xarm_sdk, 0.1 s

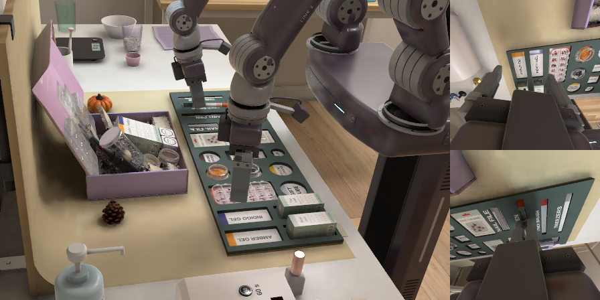R 394 -197 49, -24 -1 -97, -1 -100 1, 10. L 422 254 129, 0 1 -100, -32 -95 -1, 94. Base. Camera 694 1006 674, -26 -81 -52, -96 25 9
right.set_servo_cartesian([394.5, -196.6, 49.4, 179.3, 14.2, -0.7])
right.set_gripper_position(91)
left.set_servo_cartesian([421.8, 253.9, 128.8, -179.6, 0.4, -18.6])
left.set_gripper_position(846)
base.move(0.0, 0.0, 0.0)

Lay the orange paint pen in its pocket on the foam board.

right.set_servo_cartesian([394.5, -196.1, 46.2, 179.5, 14.0, -0.6])
right.set_gripper_position(79)
left.set_servo_cartesian([422.1, 254.0, 128.6, -179.6, 0.4, -18.6])
base.move(0.1, 0.1, 0.0)
